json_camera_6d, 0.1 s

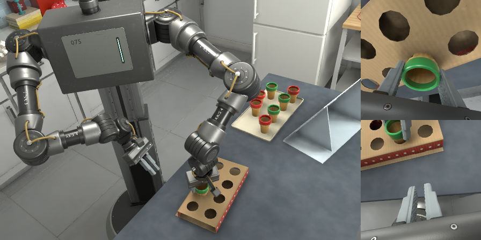R -100 189 1261, 61 76 22, -51 59 -63, 13. L 78 248 1231, 3 56 83, -96 24 -13, 53. Base. Camera 1905, -11 -77 -63
{"right": {"position": [-0.100, 0.189, 1.261], "rotation": [0.608, -0.275, -0.745, -0.505, 0.589, -0.630], "gripper": 0.013}, "left": {"position": [0.078, 0.248, 1.231], "rotation": [0.275, 0.791, -0.547, -0.961, 0.242, -0.133], "gripper": 0.053}, "base": [0.000, 0.000, 0.000]}

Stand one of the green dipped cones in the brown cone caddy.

{"right": {"position": [-0.100, 0.189, 1.261], "rotation": [0.608, -0.275, -0.745, -0.505, 0.589, -0.630], "gripper": 0.013}, "left": {"position": [0.078, 0.248, 1.231], "rotation": [0.275, 0.790, -0.548, -0.961, 0.242, -0.133], "gripper": 0.067}, "base": [0.000, 0.000, 0.000]}
